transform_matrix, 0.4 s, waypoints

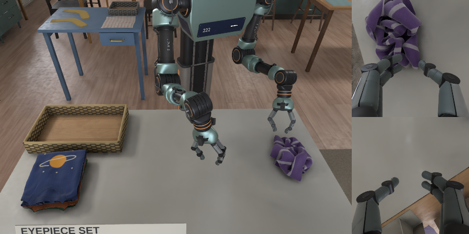R 563 -252 152, 19 18 -97, 71 66 26, 46, tips 0 -32 145, 12 31 147, -12 31 147. L 469 171 68, 47 -20 -86, -70 -68 -23, 32, tips 0 25 146, 12 -24 147, -12 -24 147. Base. Camera 1071 -586 872, -70 27 -66, 36 93 0
right matrix: -0.681 0.709 0.185 0.563 0.732 0.656 0.181 -0.252 0.007 0.259 -0.966 0.152; gripper: 0.046; thumb: 0.000 -0.032 0.145; index: 0.012 0.031 0.147; middle: -0.012 0.031 0.147
left matrix: 0.542 -0.695 0.472 0.469 -0.705 -0.682 -0.196 0.171 0.458 -0.226 -0.860 0.068; gripper: 0.032; thumb: 0.000 0.025 0.146; index: 0.012 -0.024 0.147; middle: -0.012 -0.024 0.147
base: 0.000 0.000 0.000

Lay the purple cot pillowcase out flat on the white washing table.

right matrix: -0.683 0.706 0.188 0.565 0.730 0.660 0.176 -0.252 0.000 0.258 -0.966 0.152; gripper: 0.047
left matrix: 0.542 -0.695 0.472 0.476 -0.704 -0.682 -0.196 0.157 0.458 -0.226 -0.860 0.022; index: 0.012 -0.025 0.147; middle: -0.012 -0.025 0.146
